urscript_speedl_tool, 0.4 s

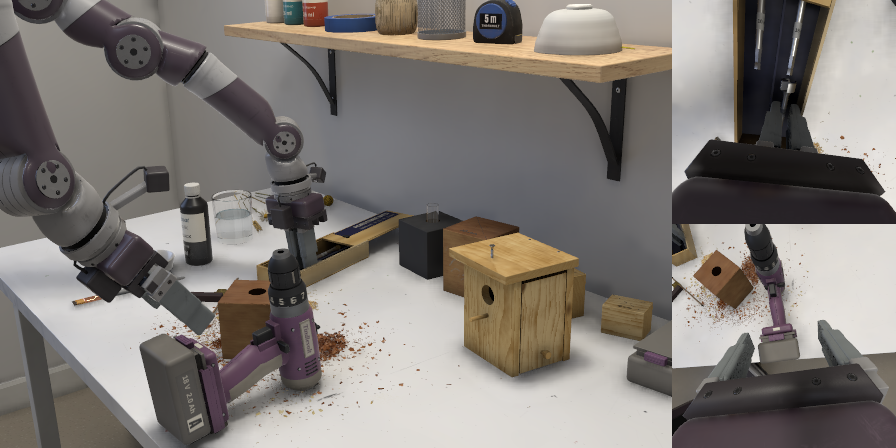R -197 384 891, 49 78 39, 63 0 -78, 90. L -75 525 1388, 11 99 1, 77 -8 -64, 13. Camera 559, -1 31 95, 100 4 0

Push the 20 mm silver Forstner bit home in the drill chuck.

speedl(in_tool([0.000, 0.000, 0.000, 0.00, 0.00, 0.00]), a=5) # right
rq_move(11) # right
speedl(in_tool([0.001, -0.002, 0.008, 0.00, 0.00, 0.00]), a=5) # left
rq_move(220) # left
